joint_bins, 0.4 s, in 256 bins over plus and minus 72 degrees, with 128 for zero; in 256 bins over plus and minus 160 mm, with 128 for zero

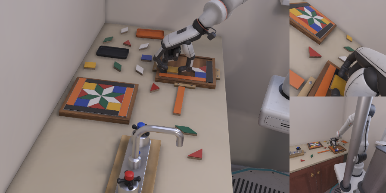R joints -10 0 133 15 12 -24, 543 122 24, 0 1 -100, 97 26 0, 21, tips 24 38 155, 24 96 156, 9 64 89, -14 60 80, -31 59 73. Torso joints 495. Base. Camera 167 1438 768, 29 -79 -54, -92 -39 7

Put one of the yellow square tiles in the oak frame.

127 129 128 127 127 130 11 127 118 132 126 137 132 128 128 128 128 128 128 128 128 128 128 128 128 128
